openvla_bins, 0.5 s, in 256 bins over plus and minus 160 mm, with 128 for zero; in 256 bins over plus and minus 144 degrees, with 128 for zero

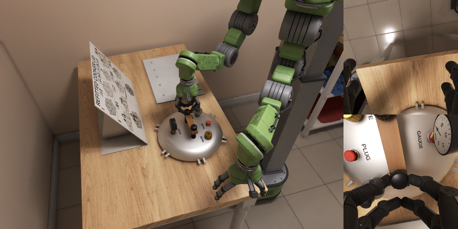R 68 -30 1198, 3 69 72, -100 7 -3, 21, tips 18 -20 146, 18 17 146, -18 7 142, -18 -6 142. L 219 246 856, 3 69 72, -100 7 -3, 126, tips 18 74 147, 18 -74 147, -18 -74 147, -18 74 147. Base. Camera 1730, -3 -70 -72

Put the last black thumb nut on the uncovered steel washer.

123 127 125 128 116 115 51 128 117 132 128 143 133 128 133 130 128 123 130 128 128 128 128 128 128 255 128 128 128 128 128 128 128 128 128 128 128 128 128 128 128
